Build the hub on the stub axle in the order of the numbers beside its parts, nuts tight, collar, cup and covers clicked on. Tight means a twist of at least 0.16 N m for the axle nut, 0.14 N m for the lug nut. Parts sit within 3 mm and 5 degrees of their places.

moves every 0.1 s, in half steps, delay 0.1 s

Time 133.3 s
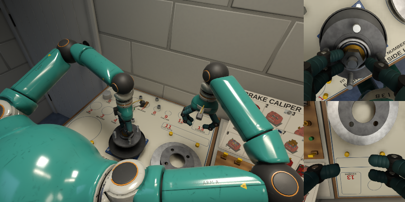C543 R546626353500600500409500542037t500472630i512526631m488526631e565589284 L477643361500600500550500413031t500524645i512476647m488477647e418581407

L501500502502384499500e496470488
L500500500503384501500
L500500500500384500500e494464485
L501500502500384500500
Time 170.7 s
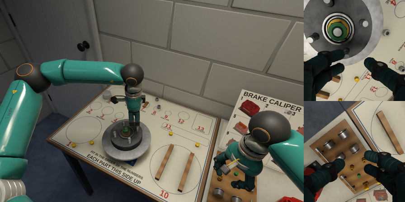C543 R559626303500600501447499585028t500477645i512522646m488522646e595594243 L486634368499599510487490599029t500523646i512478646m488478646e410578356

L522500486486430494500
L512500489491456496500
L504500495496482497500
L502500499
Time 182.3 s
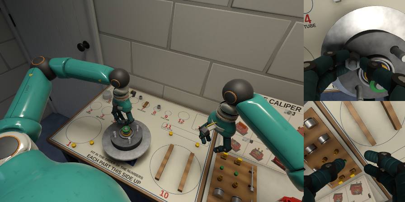C543 R554626332500600501447500585028t500477645i512522646m488522646e590594272 L472646373500600500577500436013t500515645i512485646m488485646e399591389

Lt500501500i500499500m500499500
L501498502500500500500t500502500i500498500m500498500
L501498502500494500500t500503500i500497500m500497500
L501496502500452500500
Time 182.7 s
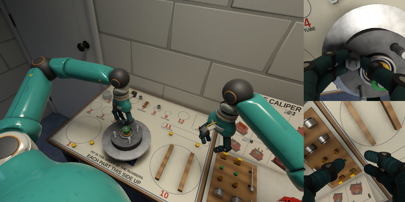C543 R554626332500600501447500585028t500477645i512522646m488522646e590594272 L472646373500600500574500433016t500517645i512484646m488483646e399591389

L501496502500406500500
L501496502500386500500e495482496
L501498502500382500500t500496500i500503500m500503500
L499500503500382500500
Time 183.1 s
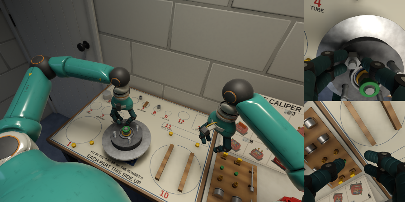C543 R554626332500600501447500585028t500477645i512522646m488522646e590594272 L472645374500600500599500485020t500519645i512482646m488481646e399588388

L499502503500382500500t500496500i500504500m500499500e495484496
L499502503502382499500t500500499i500499500m500501500
L498502501500400500500t500496499i500501500m500504499
L500504500500482500500t500493497i500504498m500507498
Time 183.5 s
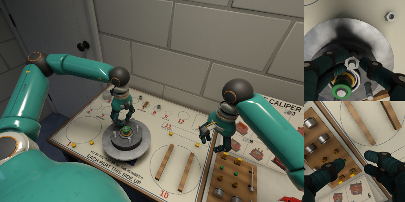C543 R554626332500600501447499585028t500477645i512522646m488522646e590594272 L472645375500600500573500568017t500516645i512484646m488481647e398585387

L502502499500570500500t500495499i500504499m500504499e505506502
L501500497500610500500t500495498i500506498m500504499
L501500497500616500500t500494498
L501500497500618500500i500507498m500504499
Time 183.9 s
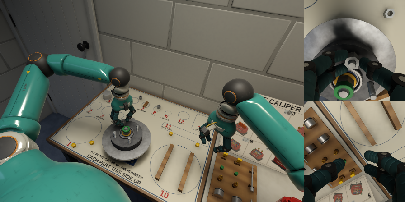C543 R554626332500600501447499585028t500477645i512522646m488522646e590594272 L472645374500600500590500544015t500515645i512483646m488484646e399586388

L499500498500618500500t500493498e501508502
L499500498500616500500t500492497i500508498m500505499
L499500498500606500500t500493498i500506498m500504499
L499498498500566500500t500498499i500502499m500501499
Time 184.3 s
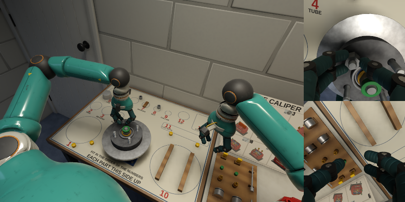C543 R554626332500600501447500585028t500477645i512522646m488522646e590594272 L472646374500600500595500468014t500515645i512484646m488484646e399589388

L498498501500524500500t500501500i500499500m500499500
L498498501500506500500t500502500i500497500m500497500
L500498500500494500500t500503500i500497500m500496500
L501500502500452500500i500497500m500497500
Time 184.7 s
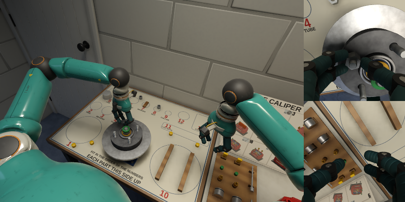C543 R554626332500600501447499585028t500477645i512522646m488522646e590594272 L472645373500600500574500433017t500517646i512483646m488483646e399591389

L501500502500406500500i500499500m500499500e500484496
L501498502500386500500t500502500
L501498502500382500500t500496500i500504500m500503500
L499500503500382500500t500495500i500505500m500504500
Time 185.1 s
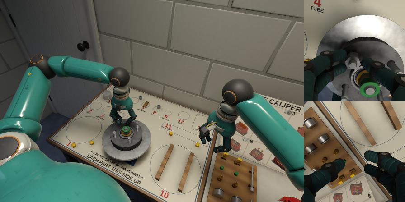C543 R554626332500600501447500585028t500477645i512522646m488522646e590595272 L472645374500600500599500485022t500519646i512480646m488481646e399588388

L499502503500382500500e502482495
L499502503500382500500t500499500i500501500m500504500
L499504503500398500500t500496498i500502499m500501499
L500504500500482500500t500492497i500505498m500505498
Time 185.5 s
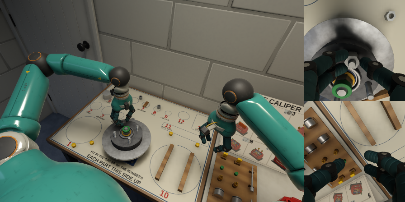C543 R554626332500600501448499585028t500477645i512522646m488522646e590594272 L472645374500600500574500568017t500517646i512484647m488483647e399585387

L502500499500570500500t500489495i500508497m500509496
L502500499500610500500t500490496m500509497e504510503
L501500497500618500500t500494498i500504499m500507498
L500498496500618500500
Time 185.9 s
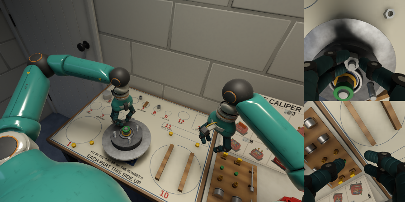C543 R554626332500600501447500585028t500477645i512522646m488522646e590594272 L472646374500600500584500554013t500514645i512486646m488483646e399587388

L500500496500618500500e502512504
L498500496500616500500t500492497m500507498
L498500496500608500500t500494497m500506498
L497498499500566500500t500498499i500501499m500502499
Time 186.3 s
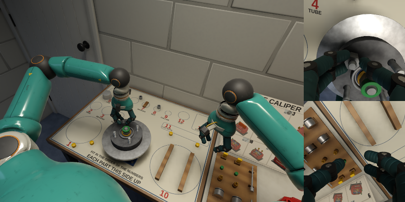C543 R554626332500600501447499585028t500477645i512522646m488522646e590594272 L472646374500600500591500458014t500515645i512486646m488483646e399590388

L498496501500524500500t500501500i500499500m500499500
Lt500502500i500497500m500497500
L499498498500494500500t500503500i500496500m500496500
L500500500500452500500e501490497
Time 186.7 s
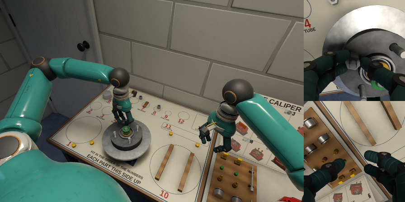C543 R554626332500600501447500585028t500477645i512522646m488522646e590594272 L472645374500600500574500433017t500517646i512485646m488482646e399591389

L501500502500406500500m500499500
L502498504500386500500t500502500i500498500
L500500504500382500500t500496500i500502501m500503500e502482495
L499500503500382500500t500495500i500503501m500504500
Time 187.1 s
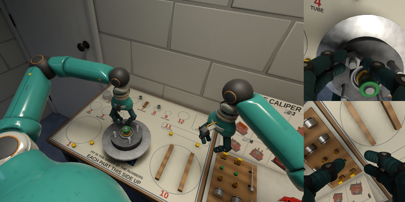C543 R554626332500600501447500585028t500477645i512522646m488522646e590594272 L472645374500600500597500474022t500519646i512482646m488480646e399589388

L499500503500382500500t500495500
L498502501500382500500i500504500m500504500
L498504501500392500500t500498499i500502499m500502499e497484495
L500504500500432500500t500494497i500504498m500505498
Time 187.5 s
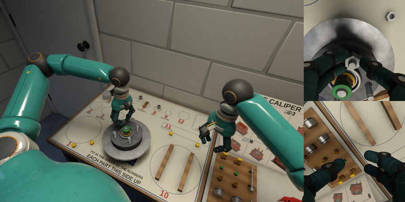C543 R554626332500600501447500585028t500477645i512522646m488522646e590594272 L472645374500600500573500568016t500516646i512484647m488482647e399586387

L501502502500476500500t500492497i500504498m500506498
L501500502500496500500
Lt500494498
L502500499500508500500
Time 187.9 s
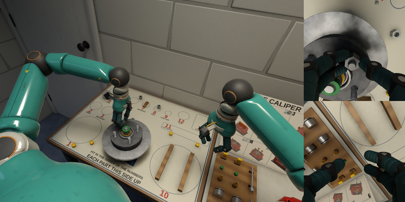C543 R554626332500600501447500585028t500477645i512522646m488522646e590594272 L472646375500600500550500587014t500514645i512485646m488483646e398584387

L502500499500550500500t500494498i500505499m500506498
L502500499500594500500
L503500496500614500500e502510504
L501500497500618500500
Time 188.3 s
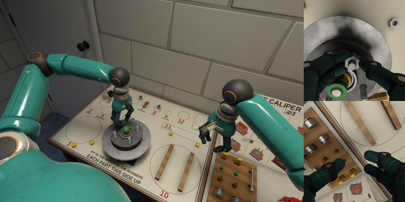C543 R554626332500600501447500585028t500477645i512522646m488522646e590594272 L472646374500600500577500563014t500514645i512485646m488483646e399586387

L500500496500618500500t500492497i500506498m500507498
L500500496500618500500t500490496i500507498m500508498
L498500496500618500500e499512503
L498500496500608500500t500492497i500505498m500506498
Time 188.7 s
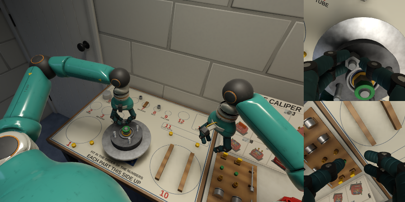C543 R554626332500600501447500585028t500477645i512522646m488522646e590594272 L472646374500600500598500479013t500515645i512486646m488483646e399589388

L499498498500566500500t500497499i500501499m500502499
L497498499498524501500t500501500i500499500m500499500
Lt500502500i500498500m500498500
L500498500500494500500t500503500i500496500m500496500
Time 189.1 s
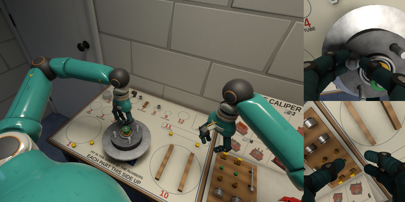C543 R554626332500600501447499585028t500477645i512522646m488522646e590594272 L472646373500600500574500433015t500515646i512485646m488483646e399591389

L501498502500452500500t500503500
L501498502500406500500i500497500e500482496
L501500502502386499500t500502500m500501500
L501500502502382499500t500495500i500504500m500504500
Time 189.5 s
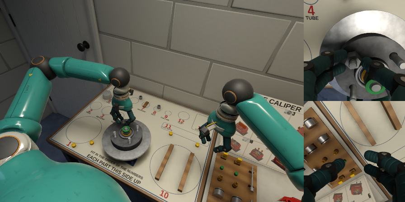C543 R554626332500600501448500585028t500477645i512522646m488522646e590594272 L472645374500600500593500464022t500519646i512481646m488479646e399589388

L499502503500382500500
L500500504500382500500m500505500e497482495
L499502503500382500500t500499499i500501500m500501500
L498502501500398500500t500495498i500503499m500503499
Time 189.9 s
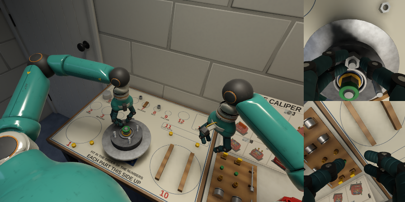C543 R554626332500600501447500585028t500477645i512522646m488522646e590594272 L472646374500600500587500550016t500516646i512483647m488482647e399586387

L500502500500482500500t500491496i500506498m500506498
L502502499500570500500t500489495i500508497m500507497
L501502497500610500500t500491497i500507498m500505498e502512504
L501500497500618500500t500494498i500505498m500504499
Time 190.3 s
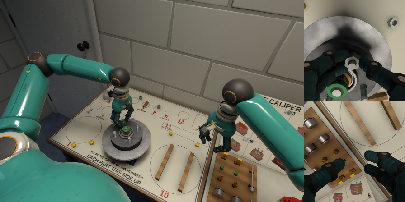C543 R554626332500600501447500585028t500477645i512522646m488522646e590594272 L472646374500600500578500563014t500514645i512484646m488484646e399586387

L500500496500618500500t500493497i500506498m500505498
L500500496498618501500t500491496e500514504
L498500496498618501500t500490496i500507498m500506498
L499500498500606500500t500493497i500505498m500504499
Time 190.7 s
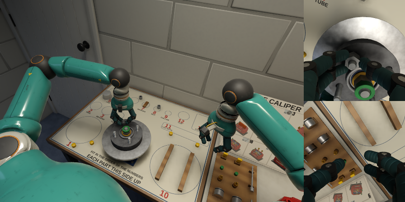C543 R554626332500600501447500585028t500477645i512522646m488522646e590594272 L472646374500600500598500479013t500514645i512484646m488484646e399589388

L497498499500566500500t500498499i500502499m500501499e498504501
L497498499500524500500t500501500i500499500m500499500
Lt500502500i500498500m500498500
L500498500500494500500t500503500i500497500m500496500
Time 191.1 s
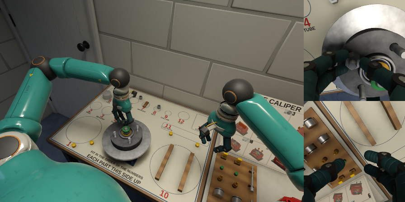C543 R554626332500600501447500585028t500477645i512522646m488522646e590594272 L472646373500600500574500433015t500516645i512484646m488484646e399591389

L501498502500452500500
L501498502502406499500i500498500m500498500
L502500504502386499500t500502500i500499500m500501500e495482496
L500500504500382500500t500496500i500504500m500503501
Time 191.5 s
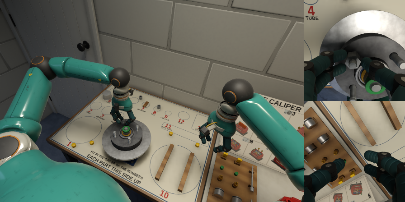C543 R554626332500600501447500585028t500477645i512522646m488522646e590594272 L472645374500600500593500463021t500519645i512481646m488480646e399590388

L499500503500382500500
L498500501500382500500m500504500
L498502501500382500500t500499500i500499500m500501500e497482495
L499504503500400500500t500496498i500502499m500503499
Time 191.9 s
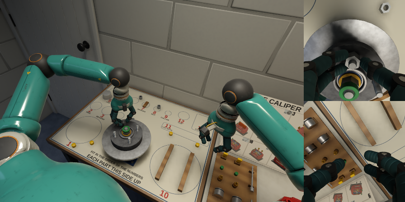C543 R554626332500600501447500585028t500477645i512522646m488522646e590594272 L472645374500600500587500550017t500516646i512483647m488482647e399586388

L500502500500482500500t500492497i500506498m500505498
L500500500500570500500t500491496i500507498m500506498
L501500497500610500500t500493497i500505498m500504498e502512504
L501500497500618500500i500505499m500504499
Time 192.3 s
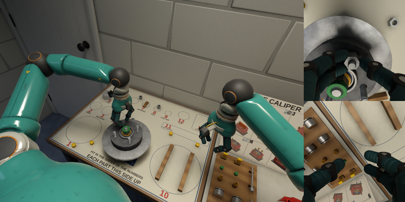C543 R554626332500600501447500585028t500477645i512522646m488522646e590594272 L472646374500600500578500563015t500516645i512484646m488484646e399586387

L501500497500618500500t500492498m500505499
L498500496500618500500t500491497i500506499e504512503
L498500496500616500500t500492497i500505498
L497500499500606500500t500494498i500504499m500504499
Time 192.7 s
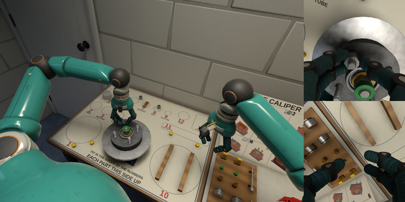C543 R554626332500600501447500585028t500477645i512522646m488522646e590594272 L472646374500600500598500479015t500516645i512484646m488484646e399589388

L497498499500566500500t500498499i500501499m500501499
L498498501500524500500t500501500i500499500m500499500
Lt500502500i500497500m500497500
L500498500500494500500t500503500i500496500m500496500
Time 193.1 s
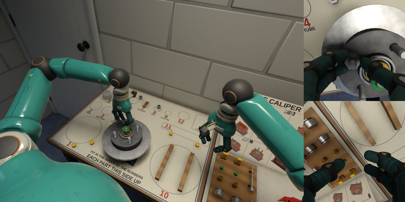C543 R554626332500600501447500585028t500477645i512522646m488522646e590594272 L472646373500600500574500433017t500517646i512484646m488484646e399591389

L500498500500452500500i500497500e501490497
L501500502500406500500m500499500
L502498504500386500500t500501500e500484496
L501500502500384500500t500495500i500504500m500504500
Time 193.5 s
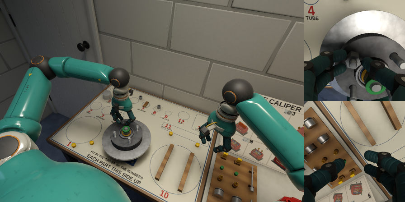C543 R554626332500600501447500585028t500477645i512522646m488522646e590594272 L472646374500600500593500464023t500520646i512480646m488480646e399589388

L499500503500382500500m500505500
L499500503500382500500t500495500i500505500e497482495
L499502503500382500500t500498499i500501500m500501500
L498502501500390500500t500495498i500502499m500503499
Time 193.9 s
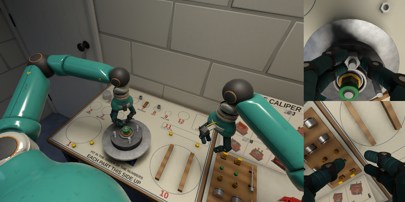C543 R554626332500600501447500585028t500477645i512522646m488522646e590594272 L472646374500600500587500550017t500517646i512484646m488483647e399586387

L498502501500432500500t500492496i500504498m500508497
Lt500491497i500505498m500509497
Lt500494498i500504499m500507498
L500500500500500500500t500494498m500507498
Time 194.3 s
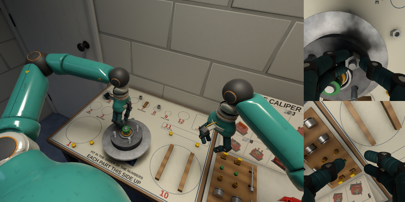C543 R554626332500600501447500585028t500477645i512522646m488522646e590594272 L472646374500600500550500587014t500515645i512485646m488483647e398585387

Li500504499
L501500502500508500500
L502500499500550500500e503502501
L502500499500594500500
L502500499500614500500
